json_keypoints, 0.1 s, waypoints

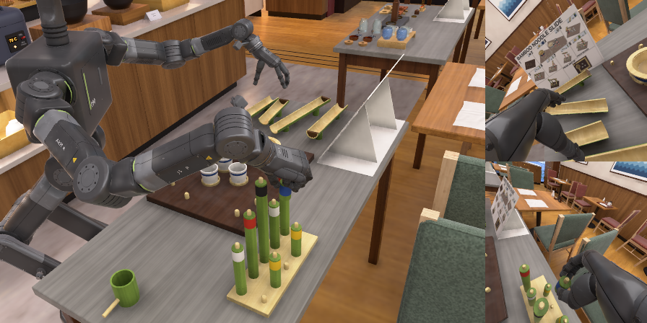R 615 -414 264, -3 34 -94, 99 11 0, 19, tips 15 29 124, 24 62 125, 6 64 125, -10 42 56, -22 42 51. L 610 352 175, 0 0 -100, -93 36 0, 96, tips 15 12 123, 21 -106 124, 4 -106 125, -13 -107 122, -28 -104 102. Base. Camera 566 -1156 801, -5 84 -54, 100 1 -6
{"right": {"points": [618.9, -455.0, 377.1, 595.2, -416.4, 264.2, 634.3, -412.1, 264.3], "thumb": [15.3, 28.6, 124.0], "index": [23.8, 62.1, 125.0], "middle": [6.2, 63.9, 125.0], "ring": [-10.3, 41.9, 56.1], "little": [-21.9, 41.9, 50.8]}, "left": {"points": [609.7, 352.2, 294.6, 555.4, 372.7, 174.7, 663.8, 331.5, 174.6], "thumb": [15.0, 12.0, 123.1], "index": [21.1, -105.7, 124.2], "middle": [4.0, -106.2, 125.3], "ring": [-12.5, -106.9, 121.5], "little": [-28.1, -104.4, 102.2]}, "base": [0.0, 0.0, 0.000]}

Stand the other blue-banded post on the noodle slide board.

{"right": {"points": [613.9, -397.4, 404.4, 596.8, -358.1, 291.6, 622.0, -355.4, 291.5], "thumb": [15.7, 38.0, 121.9], "index": [22.7, 59.2, 124.1], "middle": [6.1, 58.5, 123.2], "ring": [-9.8, 43.4, 55.6], "little": [-21.5, 41.7, 50.9]}, "left": {"points": [609.5, 352.6, 294.7, 555.5, 373.3, 174.6, 664.0, 332.3, 174.7]}, "base": [-0.1, 0.3, 0.000]}
